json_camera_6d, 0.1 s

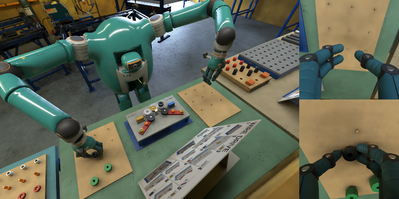R -266 259 646, 7 67 74, 95 -26 15, 27, tips 0 -23 146, 12 21 147, -12 22 147. L 332 -105 737, 8 67 74, 86 -42 29, 19, tips 0 19 145, 12 -18 147, -12 -18 147. Base. Camera 650, -7 -67 -74
{"right": {"position": [-0.266, 0.259, 0.646], "rotation": [-0.298, -0.691, 0.659, 0.952, -0.263, 0.154], "gripper": 0.027, "thumb": [0.000, -0.023, 0.146], "index": [0.012, 0.021, 0.147], "middle": [-0.012, 0.022, 0.147]}, "left": {"position": [0.332, -0.105, 0.737], "rotation": [-0.503, -0.612, 0.610, 0.861, -0.420, 0.288], "gripper": 0.019, "thumb": [0.000, 0.019, 0.145], "index": [0.012, -0.018, 0.147], "middle": [-0.012, -0.018, 0.147]}, "base": [0.000, 0.000, 0.000]}

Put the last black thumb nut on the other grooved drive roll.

{"right": {"position": [-0.266, 0.259, 0.646], "rotation": [-0.298, -0.691, 0.659, 0.952, -0.263, 0.154], "gripper": 0.018, "thumb": [0.000, -0.018, 0.146], "index": [0.012, 0.017, 0.147], "middle": [-0.012, 0.017, 0.147]}, "left": {"position": [0.332, -0.105, 0.737], "rotation": [-0.503, -0.613, 0.610, 0.861, -0.420, 0.288], "gripper": 0.019, "thumb": [0.000, 0.018, 0.145], "index": [0.012, -0.017, 0.147], "middle": [-0.012, -0.018, 0.147]}, "base": [0.000, 0.000, 0.000]}
